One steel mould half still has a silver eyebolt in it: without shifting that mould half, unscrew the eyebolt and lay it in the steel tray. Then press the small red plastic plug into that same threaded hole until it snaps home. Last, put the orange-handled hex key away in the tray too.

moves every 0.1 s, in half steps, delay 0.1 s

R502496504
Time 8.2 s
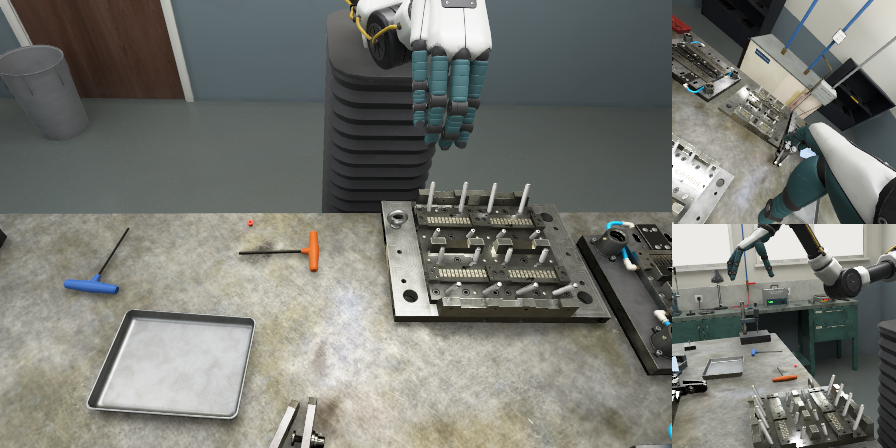C549 R533566349500600500503500400096t515488623i521606624m504606625r487607622l472604602e531578423

Rm500498500
Ri498500500m500481499r500489501l500498501
R503498503i496500500m500456485r500458494l502476507
Ri495500500m502444462r502436467l506446496
Ri496500500m502457456r503447447l507438468
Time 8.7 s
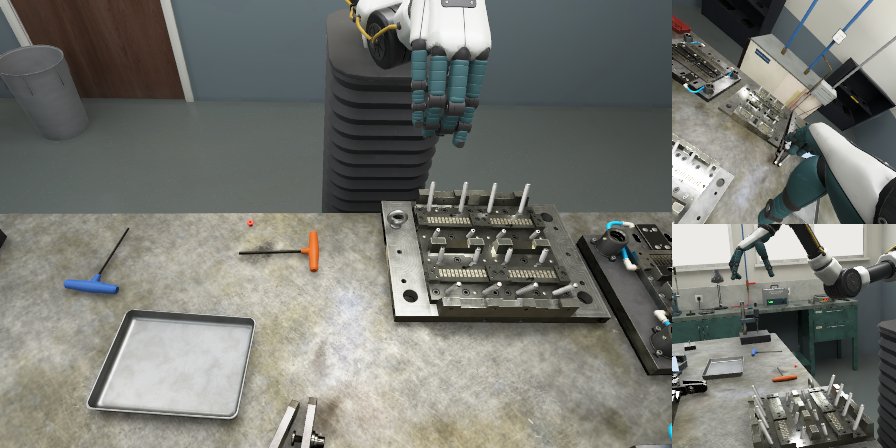C549 R533566349500600500503500400087t515488623i518605624m504575619r487580621l473591608e531577423

Rm502480467r502475452l504460454
Rl502486464
Rm500498493r500500493l501500485
Rt500501501i500498501m500500495r500500497l501501493
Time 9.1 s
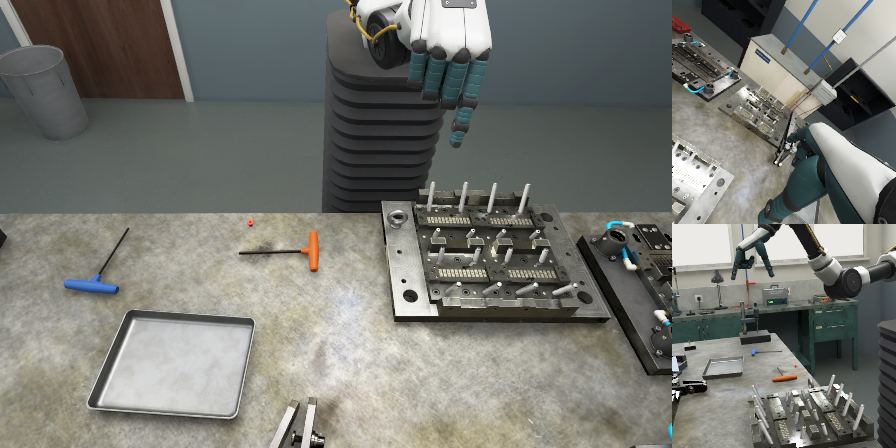C549 R533566349500600500503500400072t515488623i515605624m506543579r490540568l478538565e531578423

R494500496498504501500t500512501i500483501
R483504485496510500500i500484501
R469512472490518502500t500514501i500487500l500500499
R457518459486526502500i500489500
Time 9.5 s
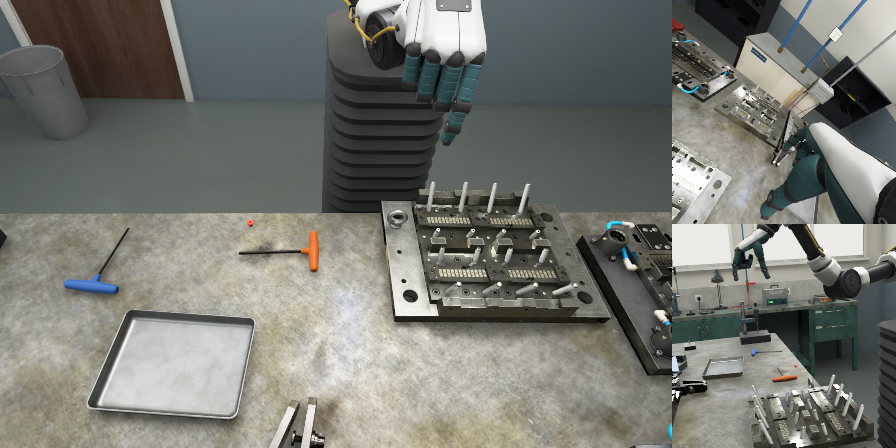C549 R531567347500600498500498400053t515498626i516590625m506544574r490540566l479540560e531578423

R447522451482532503500t500505498i500487500
R440522445478534505500t500509499i500487500
R436524446474534506500t500511500i500488500
R435522447473534507500t500512500i500489500
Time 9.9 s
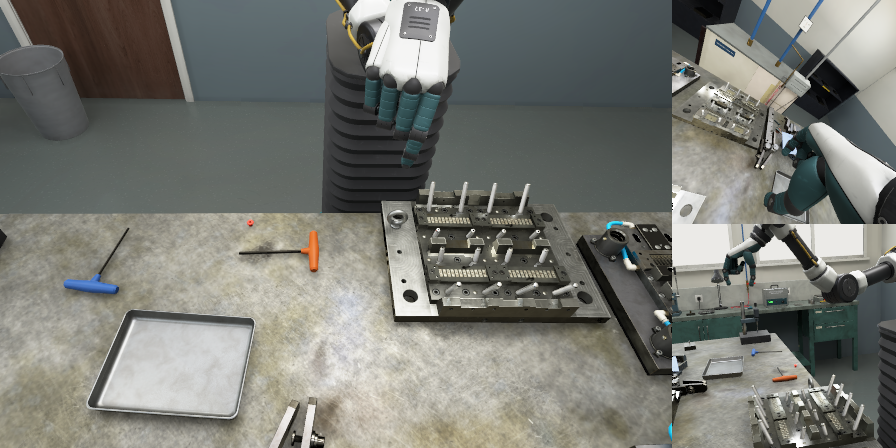C549 R521571337496599487480487403037t515508624i516576625m506544574r490540566l478539559e527582422

R436522451471530508500t500511500i500495500
R434520452470528510500t500510500i500495500
R437522453469526513500t500510500
R441520453468524516500t500504499i500492498
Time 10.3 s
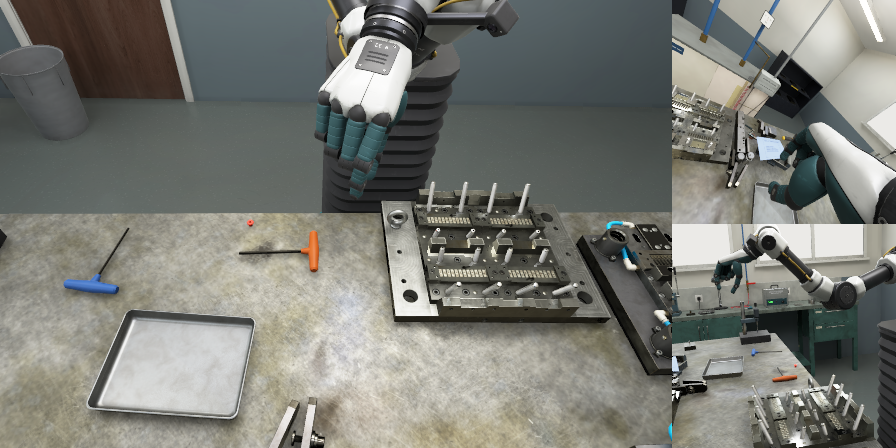C549 R508576326487595471463468413020t515521624i516568626m506544574r490540566l478539559e523588422

R450520454466518516500t502523494i504474491m500500498r500500498l501500498
R458518457464512517500t500507498i500492498m501500500r501500500l501500500
R470520458463506520500t502524492i503481492m500500498r500500498l500500498
R486524460463500520500t499491503i498516505m500500501r500500501l500500501
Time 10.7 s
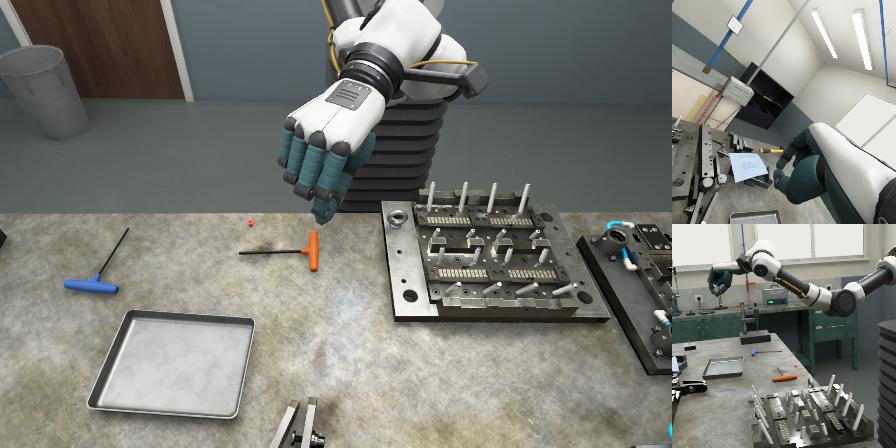C549 R497579317473584453458446427000t516536621i518552621m506544573r490540565l479539559e519595423

R508530462465490521500i497515504
R526536463467482520500r500500502
R548542469471474519500i498506501m500500501
R563550474476470516500
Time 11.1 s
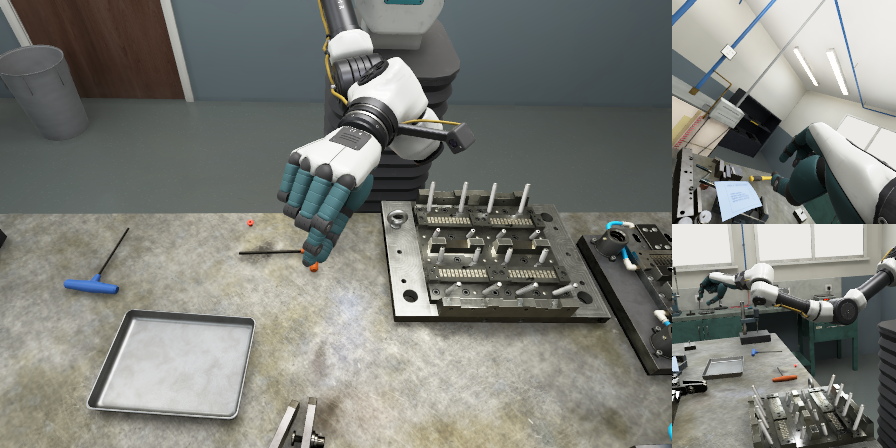C549 R498585308467568435471427438011t515528624i515566625m506544574r490540566l479539559e516603426

R573556483482466514500
R578560489488464512500
R570556497492468508500
R552542500495476504500
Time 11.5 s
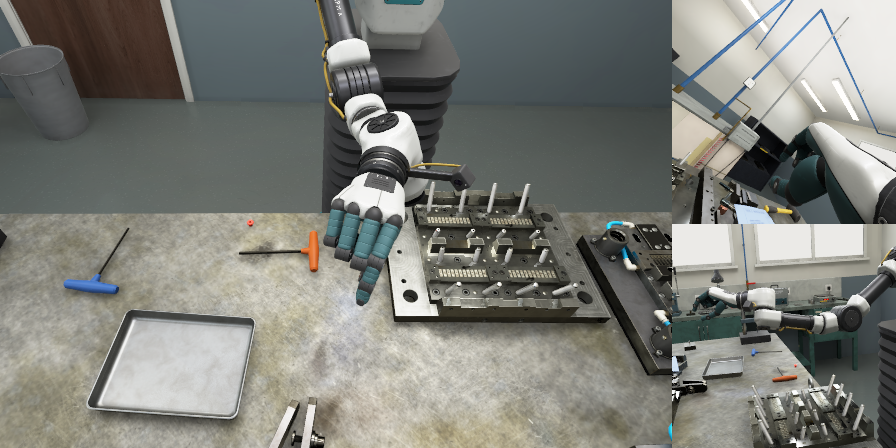C549 R512596304477558422491419442013t515527624i515566625m506544574r490540566l479539559e515610431

R531522502497484503500
hold
hold
hold
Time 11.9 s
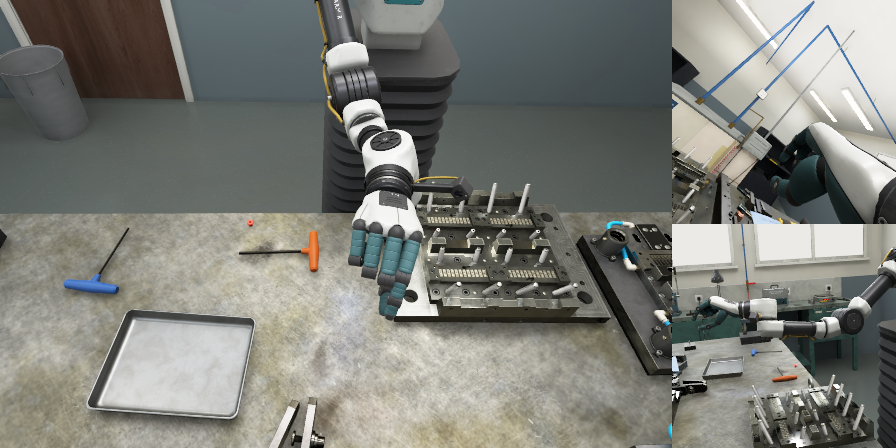C549 R518601304483556419498418443013t515527624i515566625m506544574r490540566l479539559e515613433

hold
hold
R502492504
R502490506
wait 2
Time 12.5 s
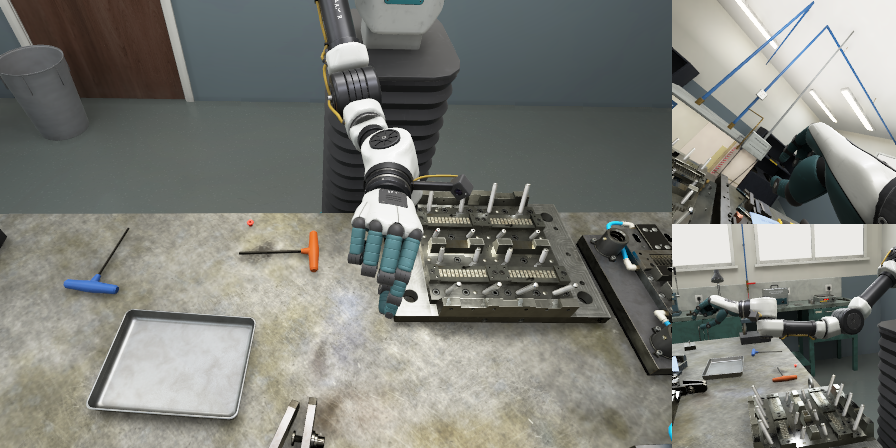C549 R518600304483556419498418443013t515527624i515566625m506544574r490540566l479539559e515613433

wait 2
R503494503
R506488504497498499500
R512478508492494497500
R517470510486488497500
R523464514483484496500
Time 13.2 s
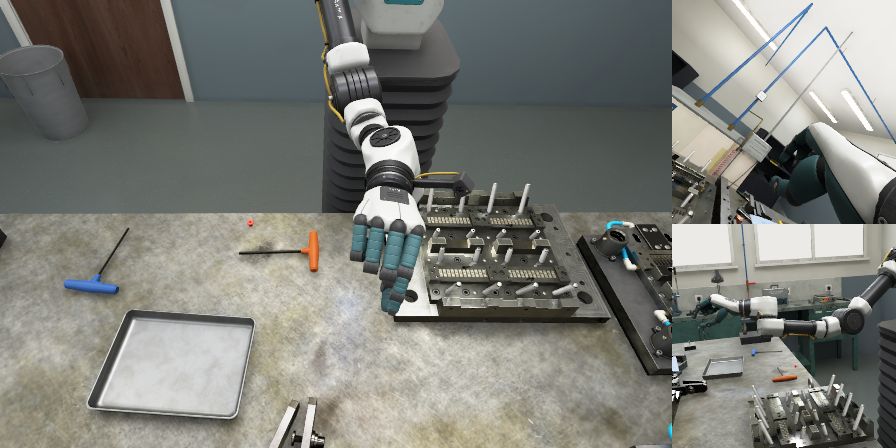C549 R519599304485555418498417444013t515527624i515566625m506544574r490540566l479539559e515613433

R530458520481480497500
R538454528480474498500
R545452535478468498500
R551456544480464500500e483524516
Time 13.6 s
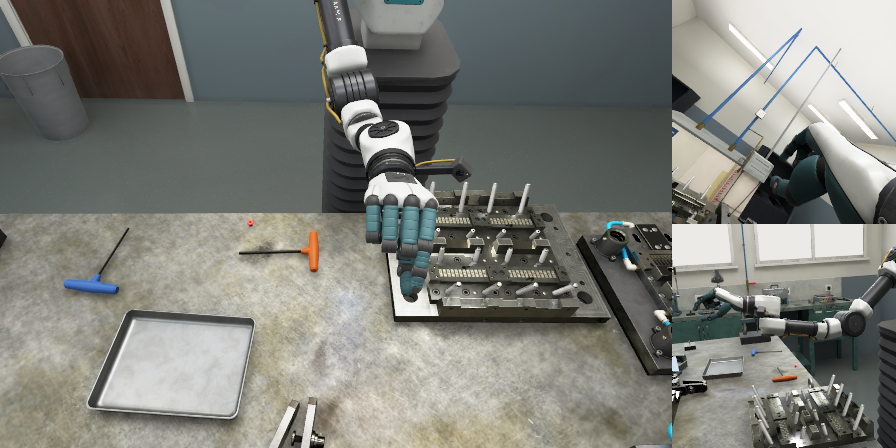C549 R524591307496545411503411455013t515527624i515566625m506544574r490540566l479539559e514616435

R557460554483460501500e482526518
R564468564487456501500e481528521
R568480574493454503500
R569496582499452507500
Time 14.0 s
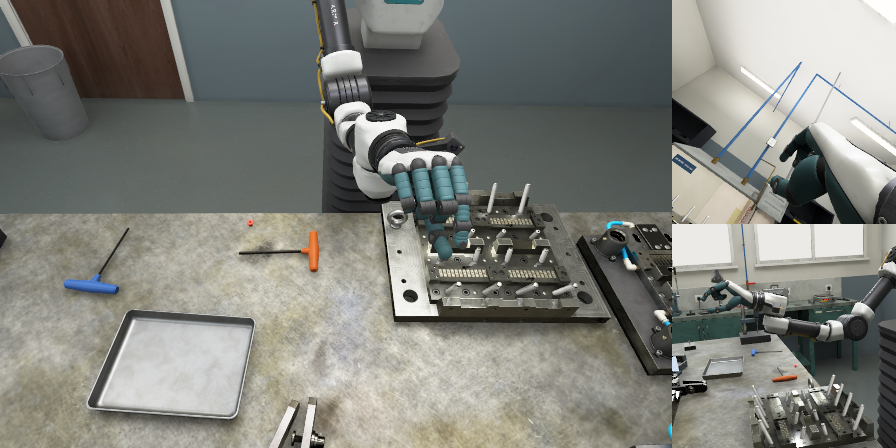C549 R535584316519535408512406467013t515527624i515566625m506544574r490540566l479539559e511620438

R567512587507452512500
R563528593515452515500
R554546594523456519500
R547562597532460519500
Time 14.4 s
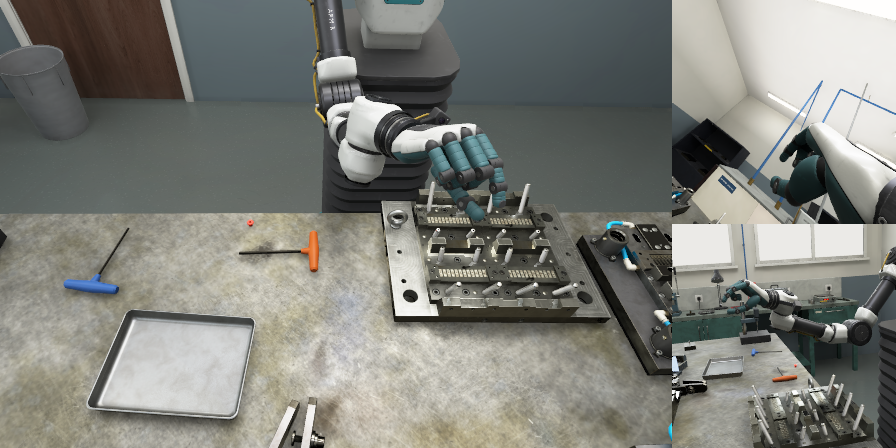C549 R548586331542540419528409470013t515527624i515566625m506544574r490540566l479539559e508626444

R534574596540466522500
R520582596545472525500
R506588593549480525500
R495588591554490525500
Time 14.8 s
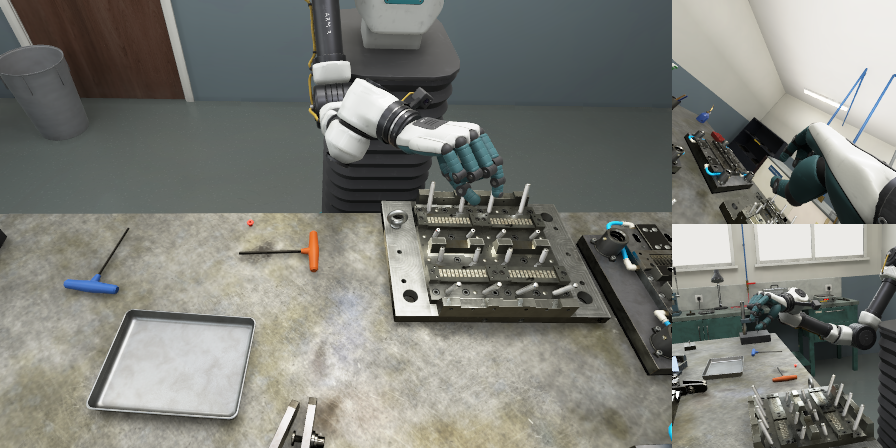C549 R555601350551562441547422459013t515527624i515566625m506544574r490540566l479539559e505631450

R482586588554498525500
R474580582551504524500
R467572577550510522500
R465564571548514521500
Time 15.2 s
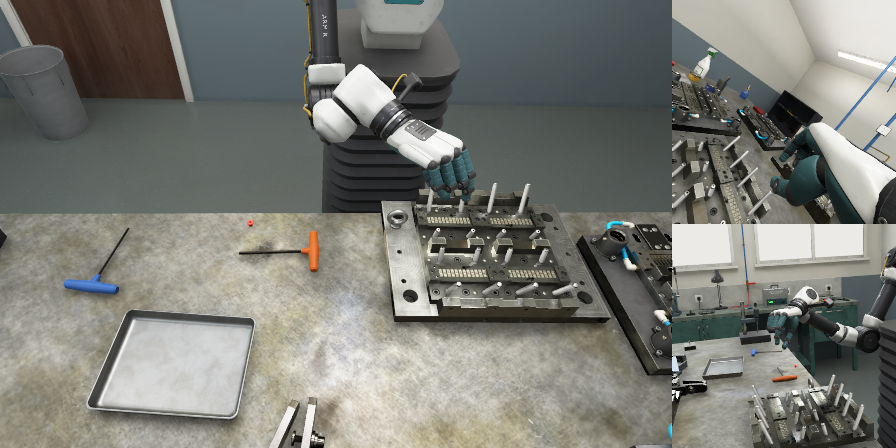C549 R552618367541585467559448438013t515527624i515566625m506544574r490540566l479539559e502636457

R462556566545518520500
R464546560538520519500
R466538553533520517500
R471528545527518513500
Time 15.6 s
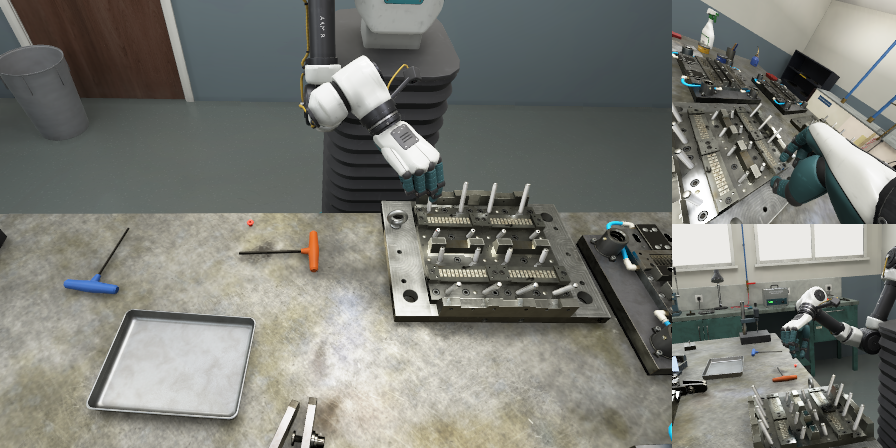C549 R544630380527596490556476420013t515527624i515566625m506544574r490540566l479539559e499638462

R476522536524514510500
R483514527516510506500
R488508518510508504500
hold
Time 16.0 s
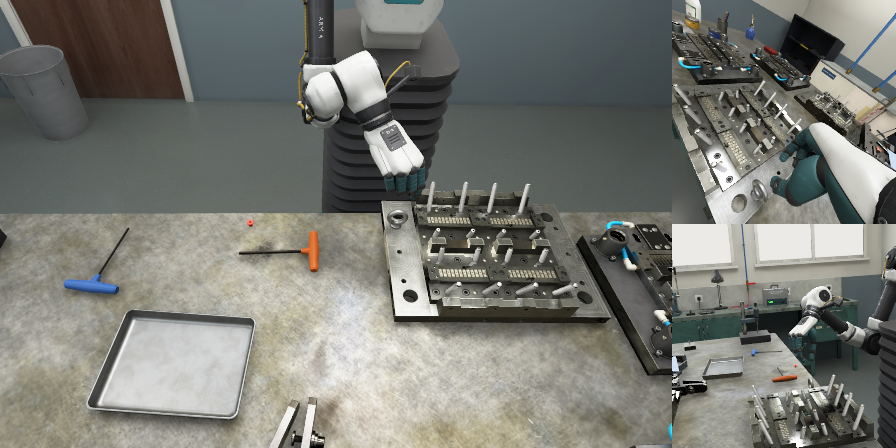C549 R539635388520598503548492413013t515527624i515566625m506544574r490540566l479539559e498640465

hold
R503498501
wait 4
R503500501
hold
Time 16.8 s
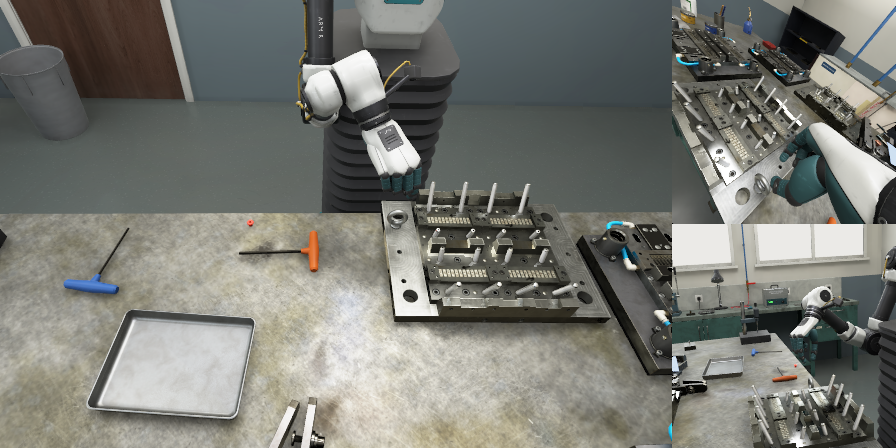C549 R538636389520598504546495412013t515527624i515566625m506544574r490540566l479539559e498640465

hold
hold
R503508501501500502500
R503520501
R501536502
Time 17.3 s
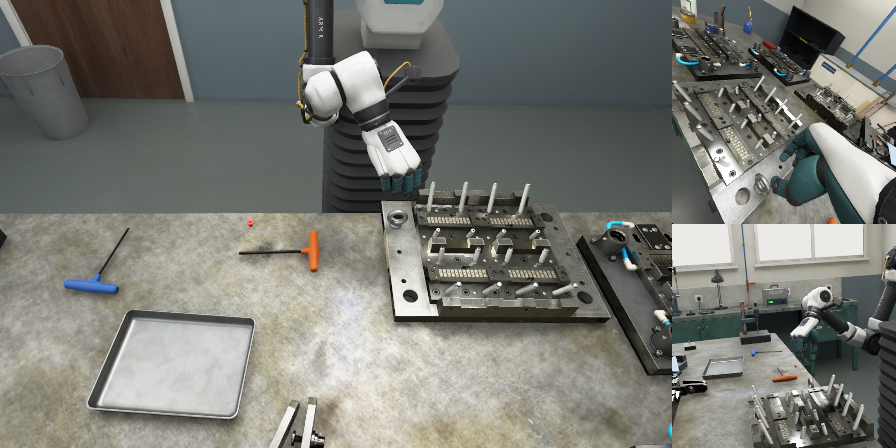C549 R538637389520598504546495412013t515527624i515566625m506544574r490540566l479539559e498640465

R501542502498500501500
R499540503
R501528502
R501516502
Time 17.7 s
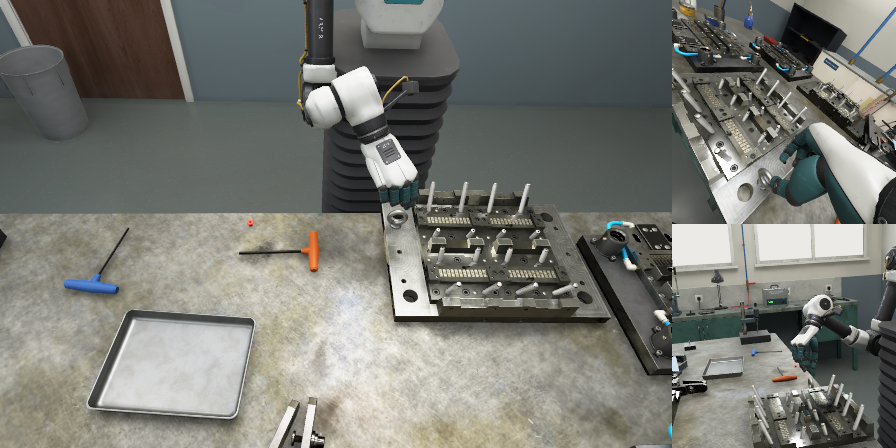C549 R538644389519598504546495412013t515527624i515566625m506544574r490540566l479539559e498642470

hold
hold
hold
R502506504
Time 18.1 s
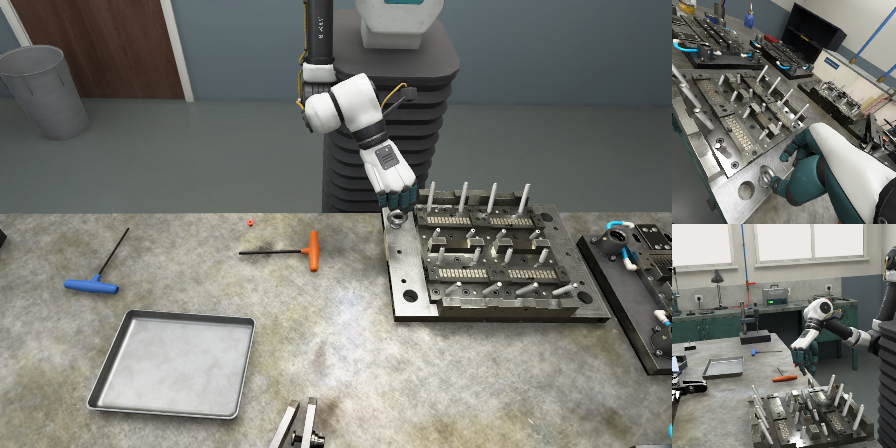C549 R538647389519598504546495412013t515527624i515566625m506544574r490540566l479539559e498642471

R502518506
R502534506501496502500
R503540503
R503538501499494503500
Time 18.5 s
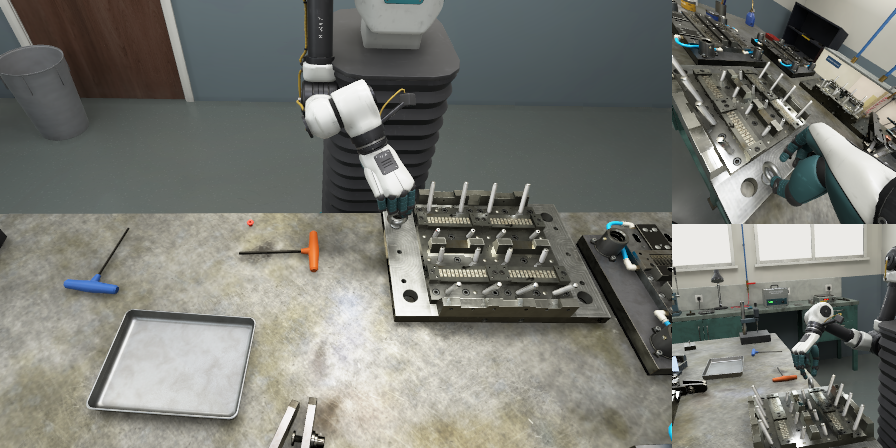C549 R538651390518598505548495412013t515527624i515566625m506544574r490540566l479539559e497643473

R503528501498494501500
R503516501497484503500
R503506501497476503500
R504500500496466506500
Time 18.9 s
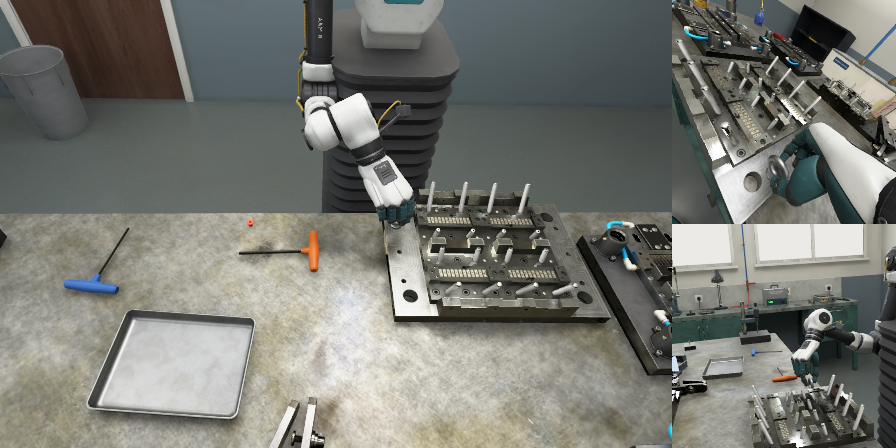C549 R538656390517598505554495416013t515527624i515566625m506544574r490540566l479539559e497643475

R504500500494460507500
R504498500494458507500
R503496501494458507500
R503496501493458505500
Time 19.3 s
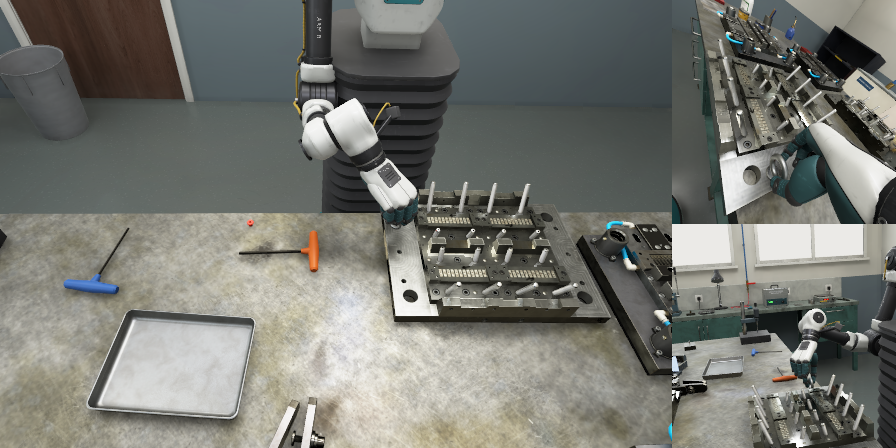C549 R538657390511599505573495432013t515527624i515566625m506544574r490540566l479539559e496642471

R503496501493456505500
R503498501493456505500
R503496501491456504500t498501500
R503496501491458504500
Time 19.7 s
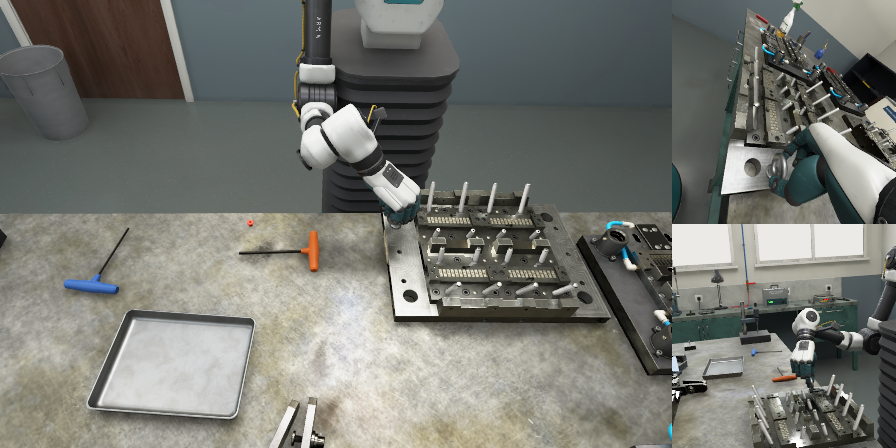C549 R538657390507600504589496455014t518526624i515567625m506544574r490540566l479539559e495640466

R503498501493458503500t496502500
R505498502493458503500t495503500
R503498503492456501500i500498500
R503498503492456501500t494503499
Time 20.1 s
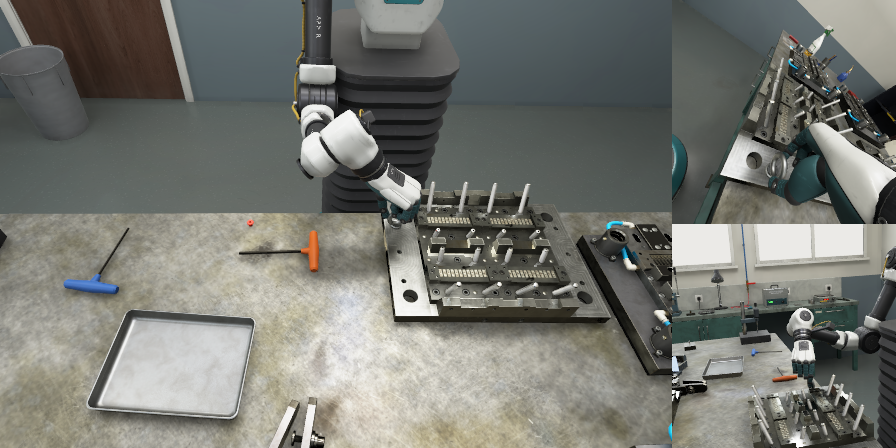C549 R538657389504600500598496481015t517526625i515567625m506544574r490540566l479539559e496638461

R503498501491456499500t496504499
R503498501491458499500
R503496503491458499500
R502496504491458499500t500502499i500501500
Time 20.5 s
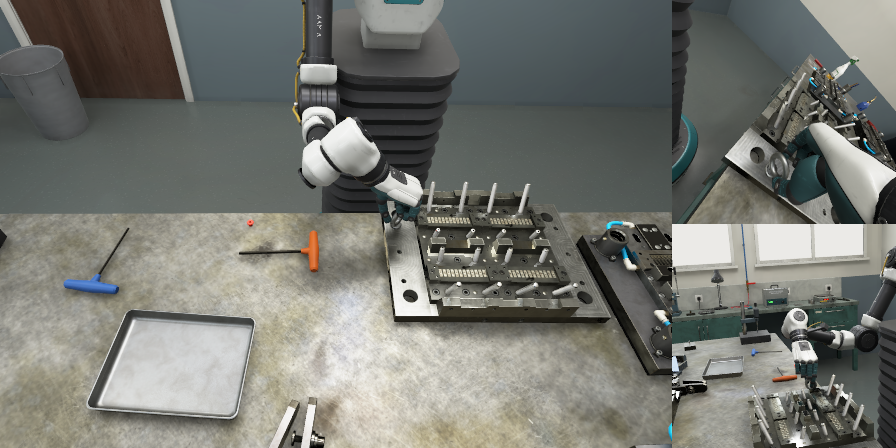C549 R538657389505600495599495510012t512528625i515566625m506543574r490540566l479539559e496636457

R502496504491460499500
R502498504495472498500t501501499
hold
Rt502501500
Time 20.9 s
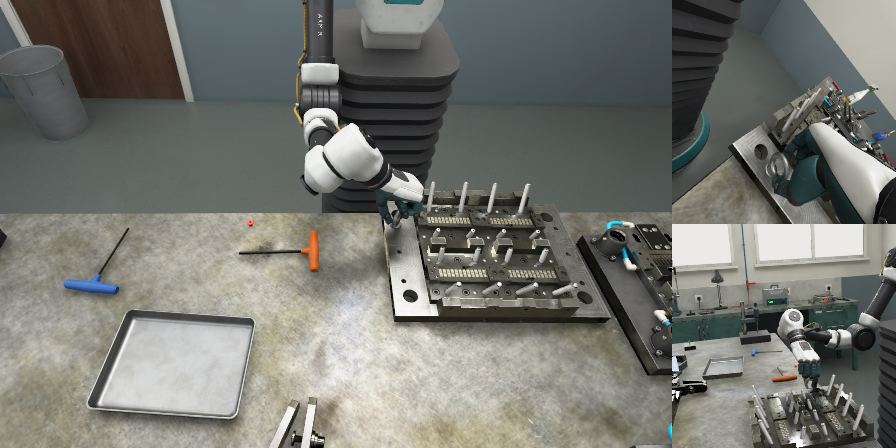C549 R538657389508599492595495532012t513528624i515567625m506544574r490540566l479539559e497634453

hold
hold
R500492500501510502500t501487500i500512500
R499490498503520501500t501475500i500520500
R497490499504528500500t501478500
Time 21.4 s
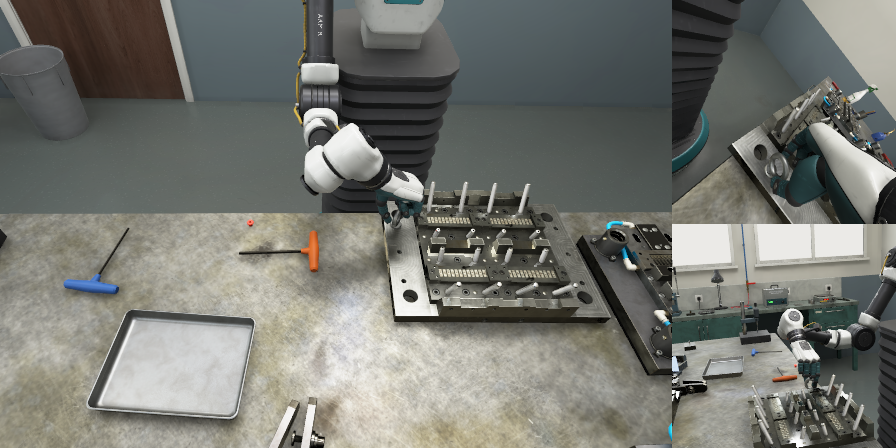C549 R538656389507599492596495529020t515523624i515572626m506544574r490540566l479539559e497634453

R494494502504528500500t500488500
R493496505504528500500
R492498508504528500500t499501500
R495498509504528500500
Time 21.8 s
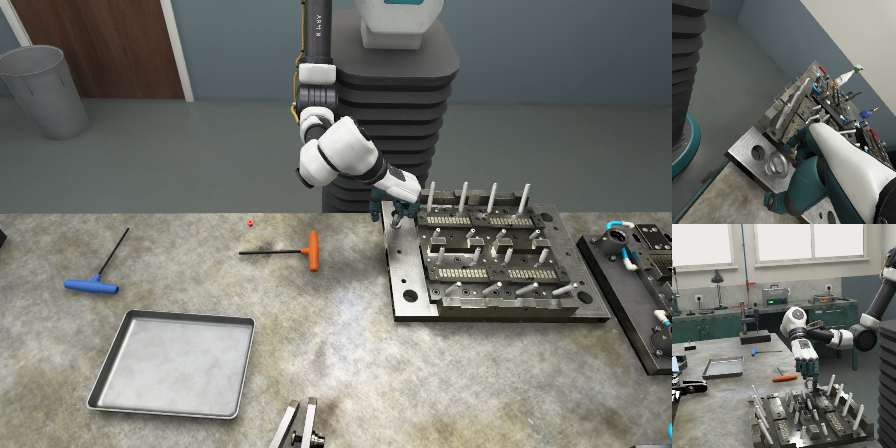C549 R537655390506600494599495511044t515506624i515586625m506544574r490540566l479539559e495635456

R495498509504528500500
R495498509504528500500
R495498509504528500500
R496498510503528501500
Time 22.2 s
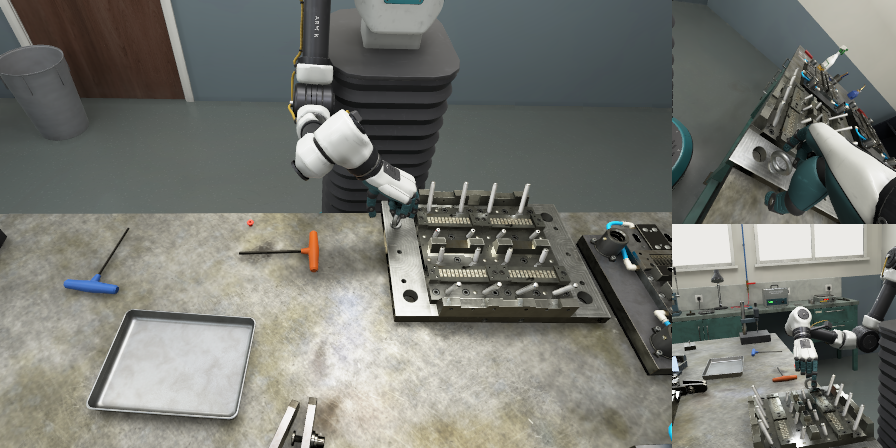C549 R535656391505600496600495492043t515507624i515586625m506544574r490540566l479539559e493637460

R496498510503526501500
R496498512504528500500
R496496512504526498500
R498496516502518499500
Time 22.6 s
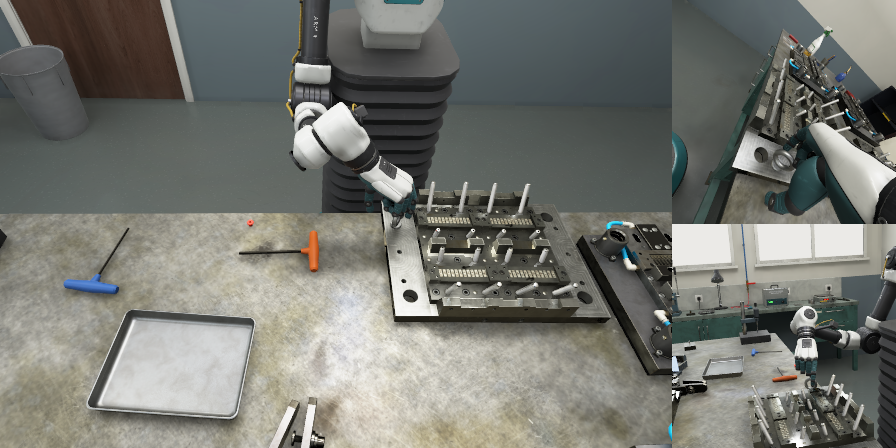C549 R534656393504600498597495474043t515507624i515586625m506544574r490540566l479539559e492639464

R493496520
R485498521
R474498520
R463496509
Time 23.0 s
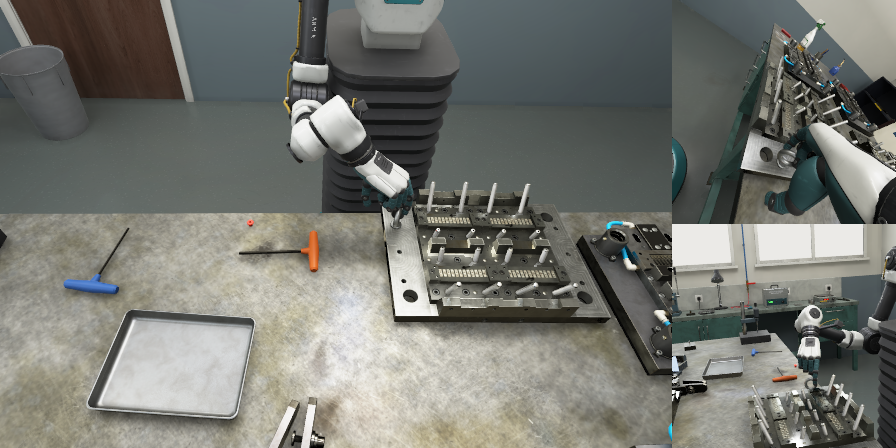C549 R532656396505600498595495469044t515507624i515588625m506544574r490540566l479539559e490641469

R457496496i500498500
R466496475
R482496462i499497500
R506496458i499498500
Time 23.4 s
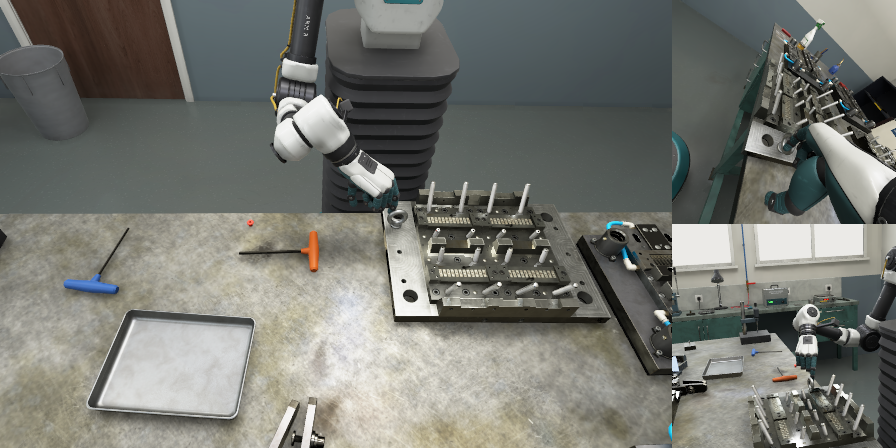C549 R525655394505600498595495469043t515507624i516586625m506544574r490540566l479539559e482640468

R526498463
R542498482
R547498504i500502500
R538496528i500503500
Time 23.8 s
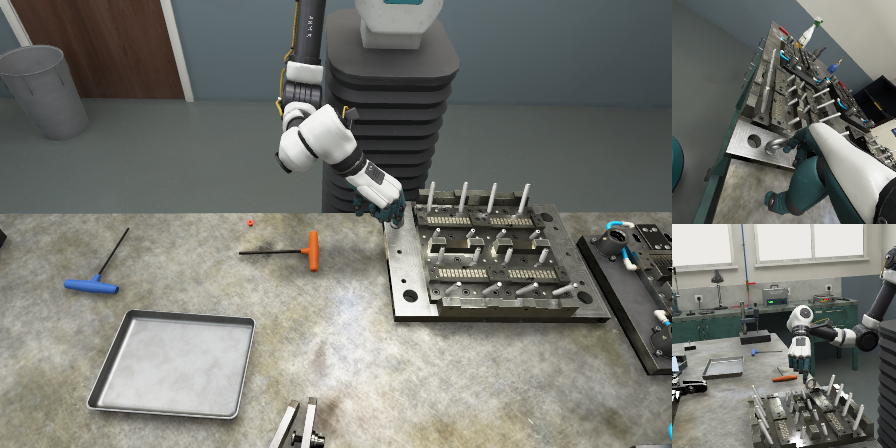C549 R529655388505600498595495469042t515507624i514584625m506544574r490540566l479539559e486638463

R521496541
R498496546
R478496540i501501500
R461496521
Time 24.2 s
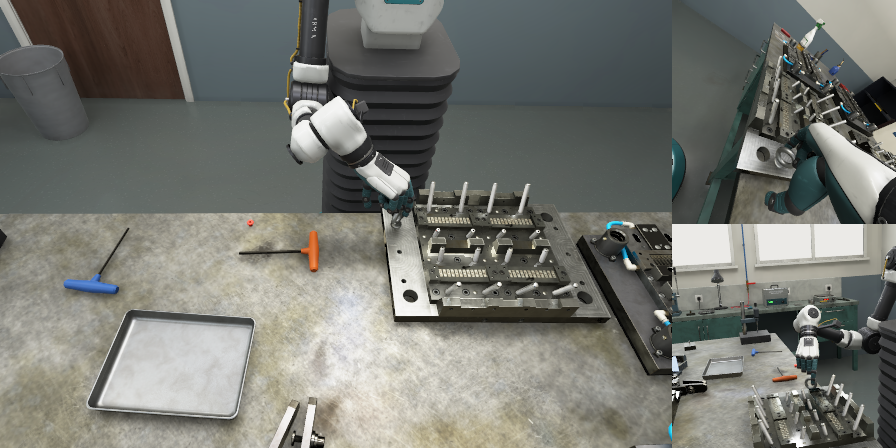C549 R532655395504600498595495469044t515507624i514588625m506544574r490540566l479539559e490640467

R458496498
R466498475i500497500
R482498462
R506496456i499497500
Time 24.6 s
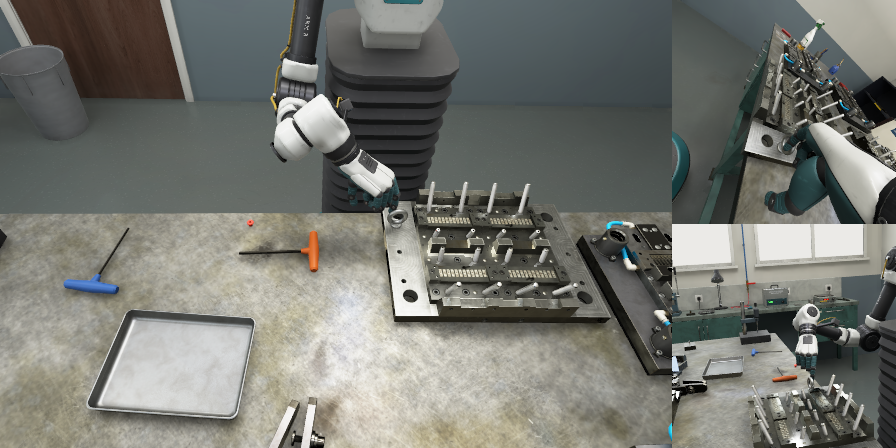C549 R525655394505600498595495469043t515507624i516587625m506544574r490540566l479539559e482640468

R526496463
R542496482i500501500
R547498504
R538496528i500503500
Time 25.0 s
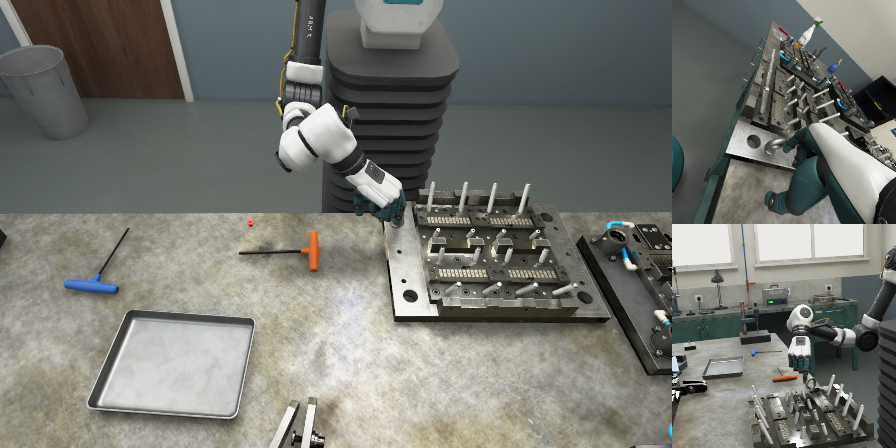C549 R529655388505600498595495469042t515507624i515584625m506544574r490540566l479539559e486638462

R522496543
R498496546i500502500
R478496540i501501500
R461496521
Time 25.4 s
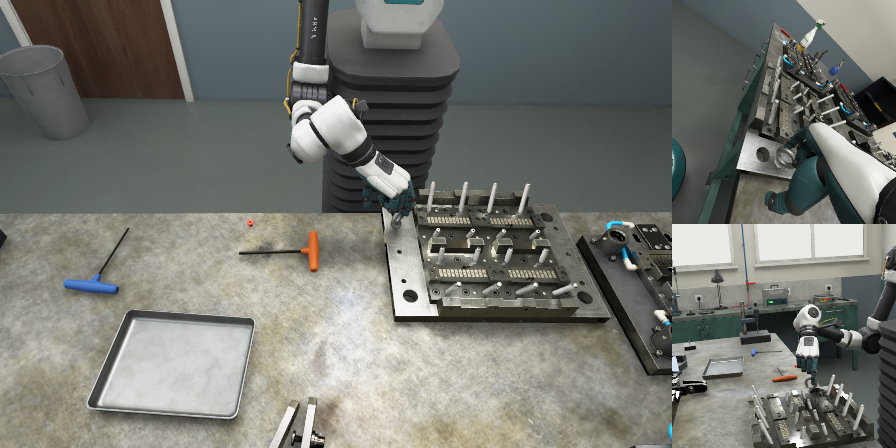C549 R532655395504600498595495469044t515507624i514588625m506544574r490540566l479539559e490640467

R458496498i501498500
R466498475i500497500
R481498460i500496500
R506496456
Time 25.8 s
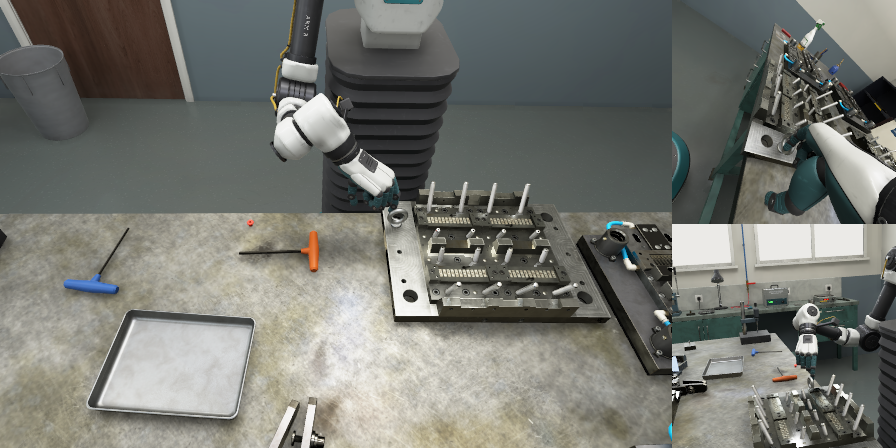C549 R525655394505600498595495469043t515507624i516587625m506544574r490540566l479539559e482640468

R526496463i499499500
R542496482i499501500
R547498504i499502500
R538496528i499503500
